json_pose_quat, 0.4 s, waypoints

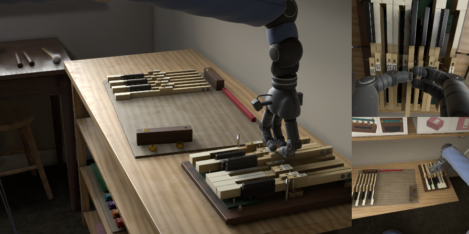R 859 -707 81, 2 2 -100, 1 100 2, 5, tips 0 -15 158, 15 13 160, -15 13 160. Base. Camera 173 -1884 714, 30 88 -37, 94 -33 -1
{"arm": {"position": [0.859, -0.707, 0.081], "rotation": [0.010, 0.005, 1.000, 0.009], "gripper": 0.005, "thumb": [0.000, -0.015, 0.158], "index": [0.015, 0.013, 0.160], "middle": [-0.015, 0.013, 0.160]}, "base": [0.000, 0.000, 0.000]}

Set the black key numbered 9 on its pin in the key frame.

{"arm": {"position": [0.859, -0.707, 0.066], "rotation": [0.011, 0.005, 1.000, 0.009], "gripper": 0.000, "thumb": [0.000, -0.009, 0.155], "index": [0.015, 0.009, 0.158], "middle": [-0.015, 0.008, 0.158]}}
